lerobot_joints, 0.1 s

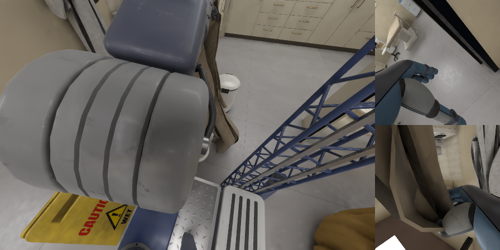R joints 43 -15 -38 103 -52 -19 -70, 237 -631 1119, -23 -88 41, 92 -33 -19, 19, tips 12 36 100, 19 66 105, 4 69 104, -10 65 102. L joints -1 4 -3 96 2 43 -3, 687 135 837, 0 0 -100, -100 0 0, 81, tips 13 10 103, 18 -89 104, 3 -89 105, -11 -90 102. Torso joints 147. Head -71 54. Camera 84 -69 1128, 18 -55 -81, -95 -32 0
{"right_j1.pos": 43.3, "right_j2.pos": -14.5, "right_j3.pos": -38.3, "right_j4.pos": 102.5, "right_j5.pos": -51.7, "right_j6.pos": -18.5, "right_j7.pos": -70.2, "right_grip.pos": 23, "right_thumb_x.pos": 12.4, "right_thumb_y.pos": 35.9, "right_thumb_z.pos": 100.1, "right_index_x.pos": 18.5, "right_index_y.pos": 66.1, "right_index_z.pos": 105.1, "right_middle_x.pos": 3.7, "right_middle_y.pos": 68.6, "right_middle_z.pos": 104.1, "right_ring_x.pos": -10.3, "right_ring_y.pos": 65.0, "right_ring_z.pos": 101.7, "left_j1.pos": -0.8, "left_j2.pos": 3.6, "left_j3.pos": -2.8, "left_j4.pos": 96.2, "left_j5.pos": 2.0, "left_j6.pos": 43.3, "left_j7.pos": -3.0, "left_grip.pos": 100, "left_thumb_x.pos": 12.6, "left_thumb_y.pos": 10.3, "left_thumb_z.pos": 103.3, "left_index_x.pos": 17.8, "left_index_y.pos": -89.0, "left_index_z.pos": 104.3, "left_middle_x.pos": 3.4, "left_middle_y.pos": -89.5, "left_middle_z.pos": 105.3, "left_ring_x.pos": -10.6, "left_ring_y.pos": -90.1, "left_ring_z.pos": 102.1, "t1.pos": 146.7, "pan.pos": -71.5, "tilt.pos": 54.4}

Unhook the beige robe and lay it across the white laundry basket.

{"right_j1.pos": 42.6, "right_j2.pos": -14.6, "right_j3.pos": -38.6, "right_j4.pos": 101.5, "right_j5.pos": -52.9, "right_j6.pos": -17.9, "right_j7.pos": -68.8, "right_grip.pos": 5, "right_thumb_x.pos": 12.3, "right_thumb_y.pos": 46.0, "right_thumb_z.pos": 96.1, "right_index_x.pos": 16.6, "right_index_y.pos": 51.3, "right_index_z.pos": 102.5, "right_middle_x.pos": 4.1, "right_middle_y.pos": 60.3, "right_middle_z.pos": 102.3, "right_ring_x.pos": -10.3, "right_ring_y.pos": 65.0, "right_ring_z.pos": 101.7, "left_j1.pos": -0.7, "left_j2.pos": 3.5, "left_j3.pos": -2.7, "left_j4.pos": 95.3, "left_j5.pos": 1.9, "left_j6.pos": 44.3, "left_j7.pos": -2.8, "left_grip.pos": 100, "left_thumb_x.pos": 12.6, "left_thumb_y.pos": 10.3, "left_thumb_z.pos": 103.3, "left_index_x.pos": 17.8, "left_index_y.pos": -89.0, "left_index_z.pos": 104.3, "left_middle_x.pos": 3.4, "left_middle_y.pos": -89.5, "left_middle_z.pos": 105.3, "left_ring_x.pos": -10.6, "left_ring_y.pos": -90.1, "left_ring_z.pos": 102.1, "t1.pos": 134.5, "pan.pos": -71.3, "tilt.pos": 54.2}
